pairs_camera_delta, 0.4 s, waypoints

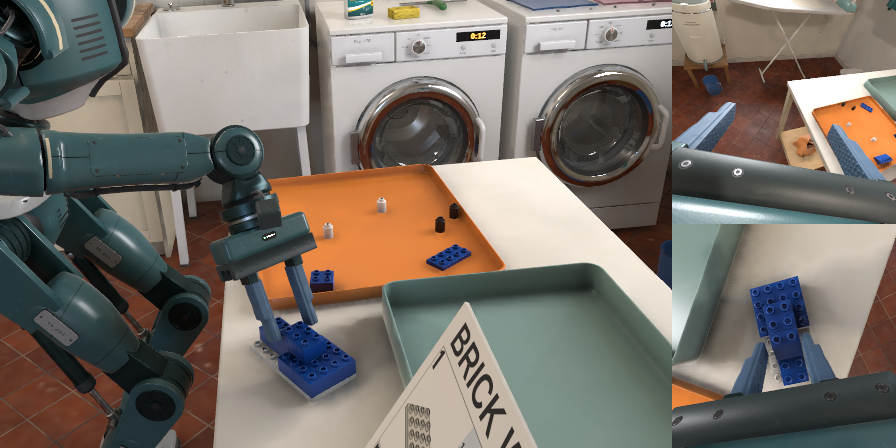R -54 117 798, 32 94 7, -80 31 -52, 40. L -92 -536 1341, 85 53 -2, -32 48 -82, 110. Base. Camera 510, -5 -89 -46

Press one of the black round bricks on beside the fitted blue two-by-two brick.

R: position x=+20 y=-55 z=+6 rotation rx=+0.3 ry=-5.8 rz=-2.2 grip=-6 | L: position x=+0 y=+0 z=+0 | base forward=+0 left=+0 turn_left=+0.0
